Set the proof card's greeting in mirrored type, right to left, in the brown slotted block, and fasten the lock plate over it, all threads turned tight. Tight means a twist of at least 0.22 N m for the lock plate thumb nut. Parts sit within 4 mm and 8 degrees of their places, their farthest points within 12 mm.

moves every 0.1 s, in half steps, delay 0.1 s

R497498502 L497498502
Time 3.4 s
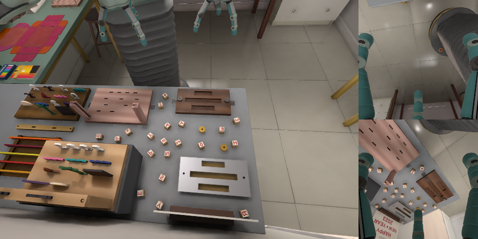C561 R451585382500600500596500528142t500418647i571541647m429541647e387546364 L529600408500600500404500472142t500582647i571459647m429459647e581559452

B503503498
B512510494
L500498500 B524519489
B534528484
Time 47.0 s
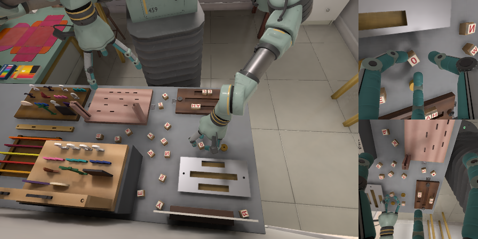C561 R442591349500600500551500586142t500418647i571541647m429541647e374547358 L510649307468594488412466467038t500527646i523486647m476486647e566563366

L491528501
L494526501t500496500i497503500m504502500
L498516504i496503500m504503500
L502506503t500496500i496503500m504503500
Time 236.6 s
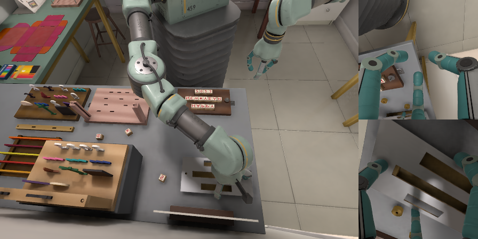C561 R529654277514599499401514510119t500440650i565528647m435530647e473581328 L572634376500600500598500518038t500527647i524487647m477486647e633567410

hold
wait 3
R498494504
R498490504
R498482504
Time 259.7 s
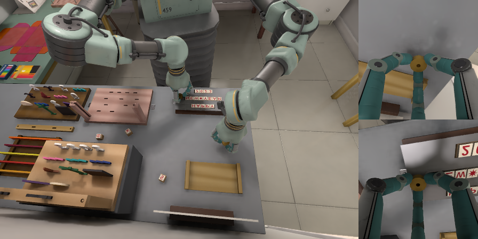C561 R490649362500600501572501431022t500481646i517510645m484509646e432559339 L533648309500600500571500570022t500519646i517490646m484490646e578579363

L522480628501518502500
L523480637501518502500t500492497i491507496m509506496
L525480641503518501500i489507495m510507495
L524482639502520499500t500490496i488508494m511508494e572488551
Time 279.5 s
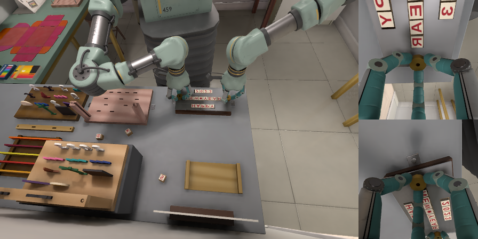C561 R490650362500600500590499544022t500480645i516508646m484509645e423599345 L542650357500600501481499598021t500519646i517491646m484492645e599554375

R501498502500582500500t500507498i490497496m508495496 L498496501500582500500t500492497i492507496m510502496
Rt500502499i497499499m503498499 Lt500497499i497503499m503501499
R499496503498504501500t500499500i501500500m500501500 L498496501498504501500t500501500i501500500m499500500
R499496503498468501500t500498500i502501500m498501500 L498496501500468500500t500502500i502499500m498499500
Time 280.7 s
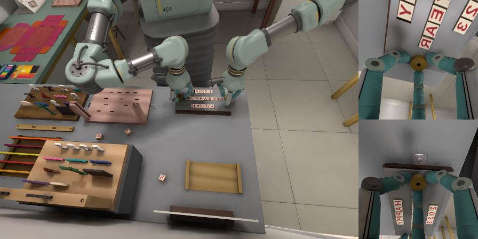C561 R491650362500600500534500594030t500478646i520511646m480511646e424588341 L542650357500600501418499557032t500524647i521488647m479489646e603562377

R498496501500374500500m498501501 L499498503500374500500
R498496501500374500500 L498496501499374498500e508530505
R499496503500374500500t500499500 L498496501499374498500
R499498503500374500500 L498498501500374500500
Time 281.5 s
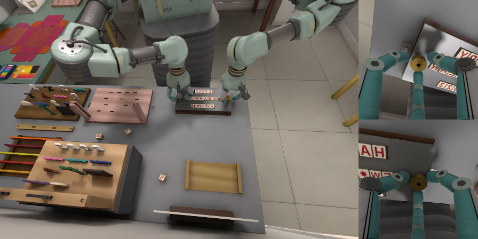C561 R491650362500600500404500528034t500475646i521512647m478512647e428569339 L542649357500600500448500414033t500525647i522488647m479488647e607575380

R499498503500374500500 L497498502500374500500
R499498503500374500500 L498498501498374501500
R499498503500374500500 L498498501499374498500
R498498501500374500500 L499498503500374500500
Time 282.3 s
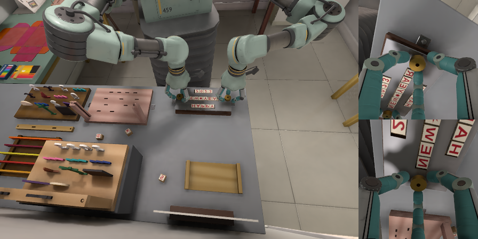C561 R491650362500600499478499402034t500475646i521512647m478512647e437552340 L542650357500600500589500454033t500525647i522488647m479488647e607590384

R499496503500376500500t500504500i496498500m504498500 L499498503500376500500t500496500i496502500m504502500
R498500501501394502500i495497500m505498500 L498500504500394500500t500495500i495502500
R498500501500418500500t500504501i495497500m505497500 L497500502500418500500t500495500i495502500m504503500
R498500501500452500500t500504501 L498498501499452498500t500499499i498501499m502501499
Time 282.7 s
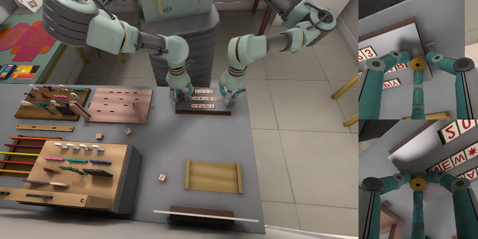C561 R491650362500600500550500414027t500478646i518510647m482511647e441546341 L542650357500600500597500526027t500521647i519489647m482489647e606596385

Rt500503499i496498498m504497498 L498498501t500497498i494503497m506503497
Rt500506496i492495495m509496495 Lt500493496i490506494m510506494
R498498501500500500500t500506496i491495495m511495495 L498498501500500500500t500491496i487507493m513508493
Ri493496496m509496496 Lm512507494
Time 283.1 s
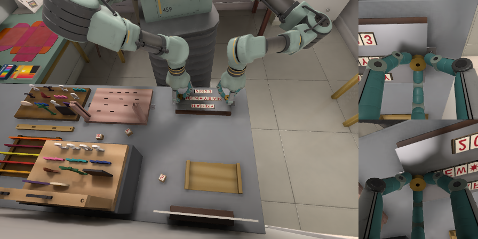C561 R491650362500600500562500422023t500480646i516509646m483509646e442546341 L542650357501600500592499540022t500519645i517491646m483491645e606597385

Rt500508497i491495496m512495495
Ri490494495m512495494
Rt500509496
Lm511505495
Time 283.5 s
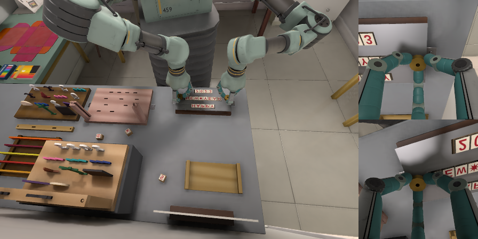C561 R491650362500600500562500422022t500480646i516508646m483509646e441546341 L542650357500600500592500540021t500519645i517491646m484491645e606597385

Rt500506498i492496497m509496496 L497494502
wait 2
Ri492497496
hold
Lt500496499i492504497m508503497
R499496503500514500500 L498494501500514500500
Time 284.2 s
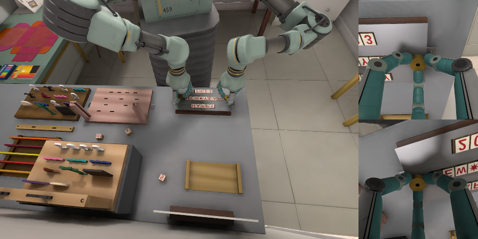C561 R491650362500600500562500422022t500480646i516508646m483509646e441546341 L542650357500600500592500540022t500519645i517491646m484491646e605597385

R499496503500538500500 L498494501500538500500
R499496503500570500500 L498494501500570500500t500495498i492504496
R499496503500598500500 L498494501500598500500
R499496503500618500500 L498496501500618500500
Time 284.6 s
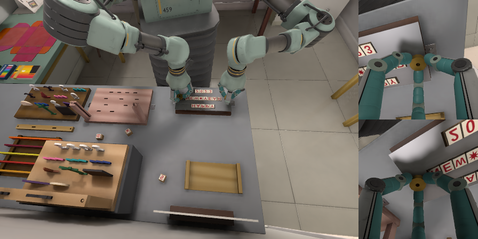C561 R491650362500600500528500404022t500480646i516508646m484510646e439549340 L542650357500600500600500502022t500519646i517490646m483491646e606593384

R499496503500626500500 L498496501500626500500
R498496504499628498500t500506497i491498496m508493495 L499494503500628500500
R498496504499628498500t500506497i490498496m510491495 L499494503500628500500t500495498i491505496m509502496
R498496504500628500500t500507497i489498495m511491494 L499496503500628500500
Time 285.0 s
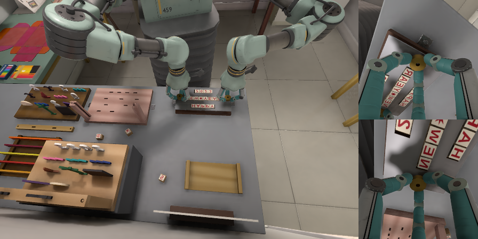C561 R491650362500600500449500414022t500481646i516508646m484511646e434557339 L542650357500600500570500428022t500519645i517490646m483491646e607586383

R499496503500628500500t500505498i490498496m509491495 L499496503500628500500i491507495m510503495
R499496503500628500500t500506497i489497495m510491494 L499496503500628500500m510503496
R498496504500628500500t500507496i487497494m512490493 L499496503500628500500
R500496504500628500500t500508496i486496494m512489493 L499496503500628500500t500494497i490507495m511504495
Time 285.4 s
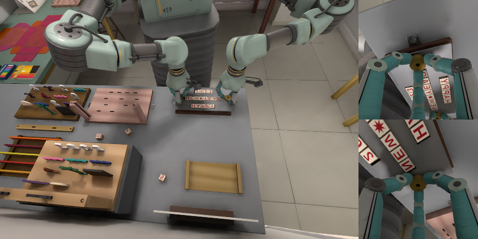C561 R490650362500600500402500479022t500481645i516508646m484511646e430566338 L542650357500600500495500400022t500519645i517490646m483491646e607578381

R500496504500628500500 L500496500500628500500t500495498i491506496m510503496
R500496504500628500500i486497494 L500496500500628500500t500494498i490507495m511504495
R500496504500628500500 L500494500500628500500t500493497i489508494m513504494
R500496504500628500500e489540504 L501494502498628501500i488508494
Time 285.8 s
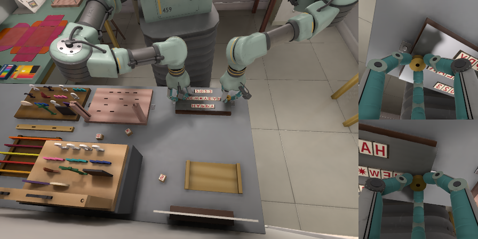C561 R490650362500600500419500558022t500481645i516508646m484510646e426575339 L542650357500600501423500436022t500518645i517490646m483490646e606572379

R502496503500628500500 L500496500498628501500m514505493
R502496503500628500500 L500496500498628501500
R502496503500628500500 L500496500499628498500e483458487
R502496503500628500500 L500494500500628500500i489508494m514504494
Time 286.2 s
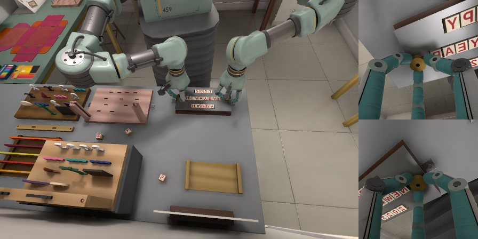C561 R490650362500600501488499599022t500481645i516508646m484510646e424583340 L542650357500600500401500514022t500518645i516490646m483491646e604565378

R502496503500628500500 L500496500500630500500
R504496502498628501500 L499496498500630500500
R504496502498628501500i486498494 L497496499498628501500
R503496501497628499500 L497496499500628500500
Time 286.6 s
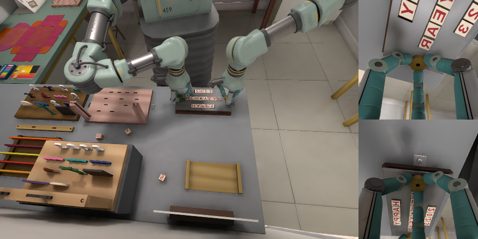C561 R490650362499600500565500576022t500481645i516508646m483509646e424593342 L542650357500600501443499582022t500519645i517491646m484491646e601558376

R503496501499626498500 L497496499500628500500
R503496501499616498500 L497496499500618500500
R500496500500596500500 L498496501498598501500
R500496500500562500500t500504498i493499497m506495496 L497494502498564501500t500496498i494504497m507502497
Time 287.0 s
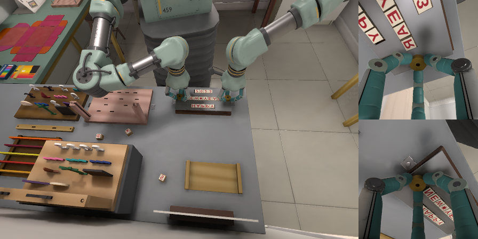C561 R490650362500600500599500511022t500481645i515508646m483509646e423601345 L542650357500600500515500599022t500519646i517491646m484491646e598552375

R500494500500522500500t500499500i500499500m501500500 L497494502500524500500t500499500i499500500m499500500
R500494500497484499500t500498500i501501500m499501500 L497492502500484500500t500501500i501499500m498499500
R500494500497456499500t500498500i502502500m498501500 L497494502500454500500t500503500i502499500m498498500
R501496502500428500500t500498500i502502500m497501500 L498496501500426500500i503498500m498498500
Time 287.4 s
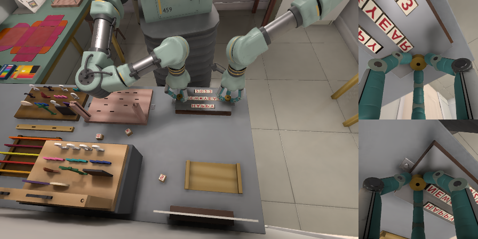C561 R491650362500600500599500512026t500478646i518509646m482510646e424601345 L542649357500600500514500599026t500521646i518490646m482490646e598552375

R499496503500400500500 L499498503500402500500
R499498503500382500500t500499500 L499498503500384500500t500501500e515526505
R498498501500376500500i502502500m498501500 L499498503500376500500
R498498501500374500500t500499500i502502500 L499498503500374500500t500501500m499499500
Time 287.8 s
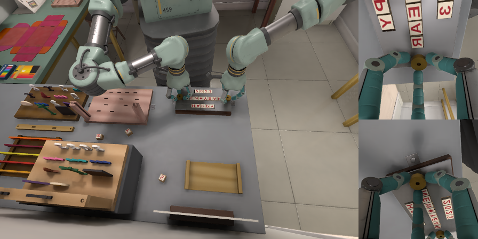C561 R491650362500600500568500573030t500477646i519511647m480511647e424593342 L542649357500600500448500585030t500523646i521488647m480489646e601557376

R499498503500374500500m499501500 L499498503500374500500t500502500i501499500
R499496503500374500500t500499501 L499498503500374500500t500502501m499499500
R499496503500374500500 L499498503500372500500
R498496501500374500500i501500500 L498498501500372500500m499500500
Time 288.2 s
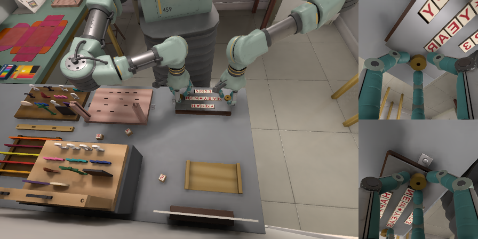C561 R491650362500600500494500600033t500476647i521512647m479512647e425583340 L542649357500600501402499520033t500525647i521488647m479488646e604564378

R499498503500374500500 L498496501500374500500
R499498503500374500500 L498496501500374500500
R499498503500374500500 L499498503499374498500
R498496501500374500500 L499498503499374498500
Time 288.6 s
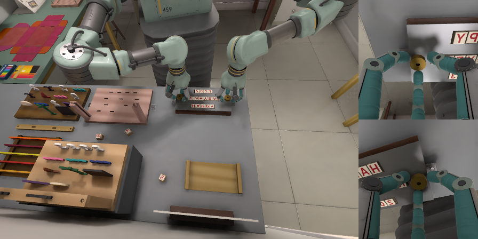C561 R491650362500600500423500564034t500475647i522512647m479512647e427574339 L542649357500600500418500442034t500525647i522487647m479488646e606570379

R498496501500374500500 L499498503500374500500
R498498501500374500500 L498498501500374500500e503530505
R499498503500374500500 L498498501500374500500
R499498503500374500500 L498498501500374500500
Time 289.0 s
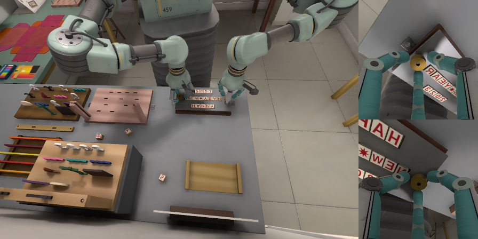C561 R491650362500600500400500497034t500475647i522512647m479512647e429567338 L542649357500600500476500403034t500525647i522487647m478488646e607575380

R498498501500374500500 L499498503500372500500
R498498501500374500500 L499498503500372500500
R498496501500374500500 L499496503499374498500
R499496503500374500500 L498496501499374498500
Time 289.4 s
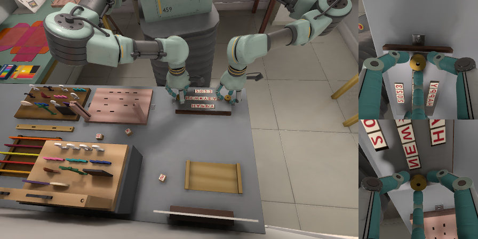C561 R491650362500600499441499419034t500475647i522512647m479512647e434557339 L542649357500600500563500423034t500525647i522487647m478488646e607584382

R499498503502374499500 L497498502500374500500
R498498501500374500500 L497498502500374500500
R498498501500374500500 L498498501500374500500
R498498504500384500500t500506500i496498500m504498500 L498498501500384500500t500494500i496503500m504502500
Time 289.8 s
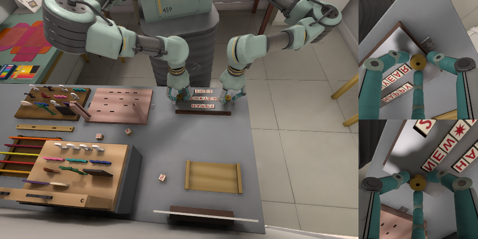C561 R491650362500600500519500402034t500475647i522512647m479512647e438550340 L542649357500600500600500493034t500525647i522487647m478488646e606592384

R499500503500404500500 L499500503500404500500
R498500501500434500500i496498500m505498500 L498500501499436498500t500494500i496503500m504502500
R498500501500466500500t500502499i498499499m502499499 L498500501499468498500t500499500i499501500m501500500
Rt500505497i494497497m506497497 Lt500496498i495503497m504502498
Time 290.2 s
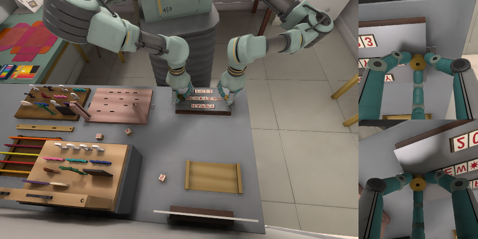C561 R491650362500600500562500422025t500480647i518510647m482510647e441546341 L542650357501600500592499539025t500520647i519490647m482489646e606596385

Lt500494497i492504496m506504497
Rt500505498 Lm506504497
Rt500506498i495497498m507496497 Lt500493497i491504496m507504497
R498496501500514500500t500508497i492496497m509495496 L498496501500512500500
R498496501500536500500 L498498501500536500500
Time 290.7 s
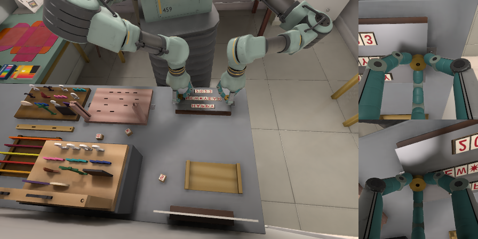C561 R491650362500600500563500422023t500481646i517509645m482510646e441546341 L542650357501600500592499540023t500519646i517490646m483490646e606597385

R498496501500566500500 L498498501500566500500i492505496
R499498503500594500500m508494496 L498498501500594500500
R499498503500612500500 L498498501500612500500t500492497i491507496m509505496
R499498503500620500500e477534493 L498498501500620500500t500492496i491508495
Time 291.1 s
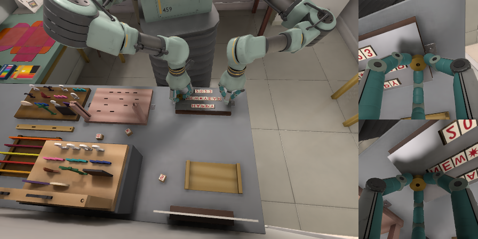C561 R491650362500600500521500402022t500481646i517509646m483511646e438551340 L542650357500600500600500495022t500519646i517489646m483491646e606591384

R499496503500622500500 L498498501500622500500t500491496i490508495m510505495
R499498503500622500500 L498498501500622500500t500490496i488509494m511506495
R499498503500620500500 L498498501500622500500
R498498504500620500500t500508497i491495495m509491495 L498498501500620500500
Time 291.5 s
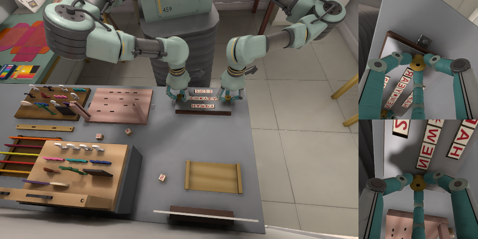C561 R491650362500600500446500416022t500482646i517509646m483511646e434558339 L542650357500600500567500426022t500518646i517490646m484490645e607584382

R498498504500622500500t500509496i489494494m510490494 L499498503500620500500i489509494
R499498503500622500500t500510496i487494494m511490494 L499498503500622500500
R499496503500622500500 L498498501500622500500
R500496504500622500500 L498498501500622500500t500492496i491509495m510506495
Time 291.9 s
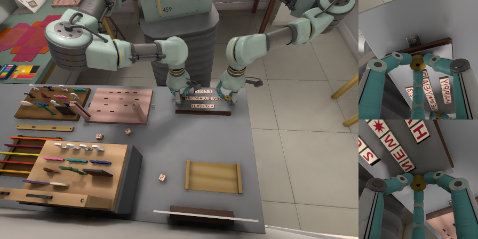C561 R491650362500600500402500478022t500482646i517509646m483511646e429566338 L542650357500600500495500400022t500518646i517490646m484490646e607577381

R499498505500622500500 L498498501500622500500t500494497i493508496m507504496
R500498504500620500500 L498498501500622500500t500493497i492509496m509505496
R500498504500620500500 L500498500500622500500t500492497i491509495m510506495
R500498504500620500500t500508496i488495494m509490494 L500498500500620500500t500491496i489510494m512507494
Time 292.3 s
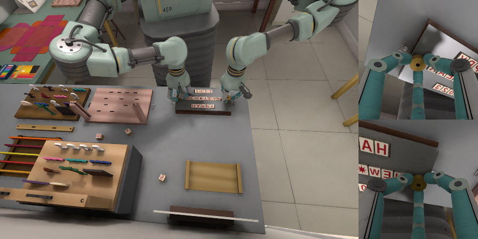C561 R490650362500600500416500554022t500482646i517509646m484511646e426575339 L542650357500600500426500433022t500518646i517490646m483490645e605571379

R500498504500622500500m509490495 L500498500500620500500
R500498504500622500500m508490495 L498498501500622500500i490510494m512506494e489462490
R502498503500616500500t500509496m509491495 L498498501500618500500
R502496503500608500500t500510495i487495494m510491494 L498498501500610500500
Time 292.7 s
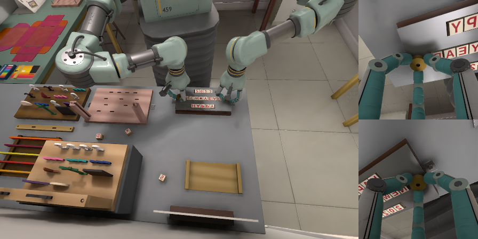C561 R490650362500600500479500598022t500481646i517509646m483510646e424584340 L542650357500600501400500504021t500518646i516490646m483491645e603564377

R502496503500596500500 L498498501500596500500
R501498502500586500500i487495494m510490494 L498498501500586500500
R501498502500576500500 L498498501500578500500
R501496502500570500500m508489494 L499498503500570500500i492512494m514503494
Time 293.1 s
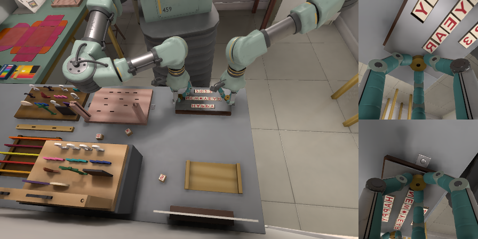C561 R490650362500600500538500592022t500481646i517508645m485511646e423591342 L542650357500600500421500561022t500518646i515489646m482492645e601559376

R501496502500558500500t500510496i488497495m506489495 L499498503500558500500t500491496i494512495m513501495
R498498501500480500500i487497494m506488495 L499498503500480500500m515500495
Ri486498494m505487495 Li493507496
Rm505487495 Lm516501494
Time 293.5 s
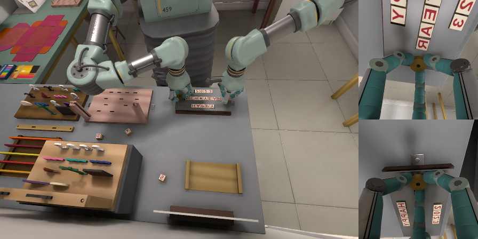C561 R490650362500600501551499586022t500481646i517509645m485511646e423591342 L542650357500600500430500572021t500518646i517494645m482492646e601559376

Ri488495495m507488495 Li490503496
hold
R500498500500504500500t500516492i483491490m514486490 L500498500500504500500t500486493i483506491m520508489
R500496500497508499500t500521489i477487485m521482485 L502498499499508498500t500481490i477509486m526511484
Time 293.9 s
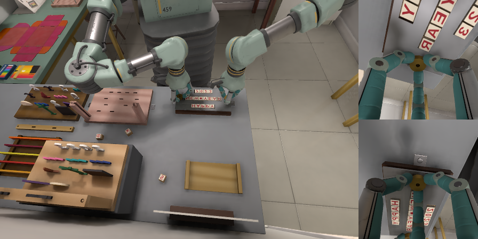C561 R490650362500600501546499589021t500481646i515510645m484510646e423591342 L542650357500600501427500568021t500517646i517495645m483491646e601559376

R500496500497514499500 L503498498497514499500i476509486m526512484
R500496500499518498500i477487485 L502496499497518499500
R500496500500524500500i477487485m520481485 L502496499500522500500i477508487
R500496500500526500500 L503496501500524500500m527510484
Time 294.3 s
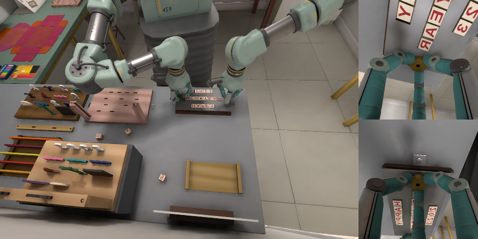C561 R490650362501600500555500584021t500482646i516508645m485511646e423592342 L542650357500600500434500575020t500517646i516494645m482492645e601559376

R500496500500528500500 L504496500500526500500
R500496500500528500500m518478485 L504498500500528500500
R498496501500526500500 L504498500499526498500
R498496501500520500500i474490484m516477485 L504496500499520498500m529507484
